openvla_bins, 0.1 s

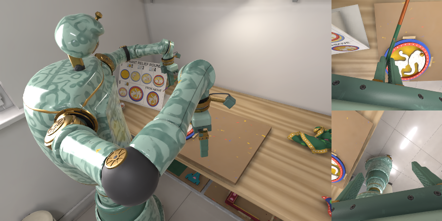R 103 85 636, 13 80 58, 9 57 -81, 110. L 32 -162 1209, 15 81 57, 56 41 -72, 8. Base. Camera 1597, -13 -80 -58

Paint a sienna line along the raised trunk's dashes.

128 128 128 128 128 128 255 128 128 128 128 128 128 1 131 110 141
